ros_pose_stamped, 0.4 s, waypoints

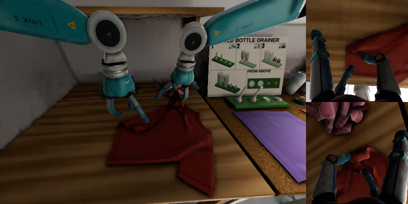R 505 -195 835, 17 -2 -99, -98 -13 -17, 43, tips 0 -28 123, 96 0 109, 0 28 123, -96 0 109. L 431 24 848, 0 0 -100, 68 -74 0, 26, tips 0 21 121, 92 0 112, 0 -18 121, -92 0 112. Base. Head -11 37. Camera 162 -17 1076, 78 -16 -61, -20 -98 0
right_pose: {position: {x: 0.5047, y: -0.1949, z: 0.8351}, orientation: {x: -0.748, y: 0.658, z: -0.069, w: 0.050}}
right_gripper: {position: 0.0433}
right_thumb: {thumb_x: 0.0000, thumb_y: -0.0285, thumb_z: 0.1233}
right_index: {index_x: 0.0958, index_y: 0.0000, index_z: 0.1088}
right_middle: {middle_x: 0.0000, middle_y: 0.0282, middle_z: 0.1233}
right_ring: {ring_x: -0.0958, ring_y: 0.0000, ring_z: 0.1088}
left_pose: {position: {x: 0.4307, y: 0.0243, z: 0.8482}, orientation: {x: 0.932, y: 0.363, z: -0.001, w: 0.000}}
left_gripper: {position: 0.0261}
left_thumb: {thumb_x: 0.0000, thumb_y: 0.0213, thumb_z: 0.1213}
left_index: {index_x: 0.0922, index_y: 0.0000, index_z: 0.1120}
left_middle: {middle_x: 0.0000, middle_y: -0.0182, middle_z: 0.1205}
left_ring: {ring_x: -0.0922, ring_y: 0.0000, ring_z: 0.1121}
base: {forward: 0.0000, left: 0.0000, turn_left: 0.000}
head: {pan: -0.200, tilt: 0.649}

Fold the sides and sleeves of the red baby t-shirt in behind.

right_pose: {position: {x: 0.5047, y: -0.1947, z: 0.8348}, orientation: {x: -0.748, y: 0.658, z: -0.069, w: 0.050}}
right_thumb: {thumb_x: 0.0000, thumb_y: -0.0281, thumb_z: 0.1233}
right_index: {index_x: 0.0961, index_y: 0.0000, index_z: 0.1085}
right_middle: {middle_x: 0.0000, middle_y: 0.0278, middle_z: 0.1232}
right_ring: {ring_x: -0.0961, ring_y: 0.0000, ring_z: 0.1086}
left_pose: {position: {x: 0.4177, y: -0.0099, z: 0.8178}, orientation: {x: 0.888, y: 0.459, z: 0.000, w: 0.000}}
left_gripper: {position: 0.0289}
left_thumb: {thumb_x: 0.0000, thumb_y: 0.0223, thumb_z: 0.1232}
left_index: {index_x: 0.0961, index_y: 0.0000, index_z: 0.1082}
left_middle: {middle_x: 0.0000, middle_y: -0.0222, middle_z: 0.1228}
left_ring: {ring_x: -0.0962, ring_y: 0.0000, ring_z: 0.1081}
